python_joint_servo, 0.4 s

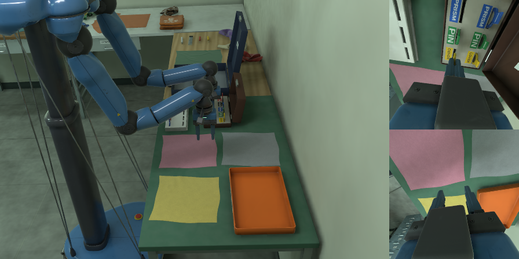R joints -18 13 98 0 -111 -72, 488 -79 142, 0 0 -100, 100 1 0, 50. L joints 1 13 88 0 -100 89, 516 226 82, 0 0 -100, 100 0 0, 4. Torso joints 805. Base. Camera 505 -1400 1070, -4 83 -56, 100 1 -5
right.servo_j([-0.321, 0.234, 1.706, 0.004, -1.935, -1.256])
right.gripper.move(0.050)
left.servo_j([0.022, 0.225, 1.530, -0.004, -1.753, 1.547])
left.gripper.move(0.004)
torso.move(0.805)
base.move(0.000, 0.000, 0.000)

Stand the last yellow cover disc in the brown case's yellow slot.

left.servo_j([0.021, 0.225, 1.524, -0.004, -1.748, 1.548])
left.gripper.move(0.005)
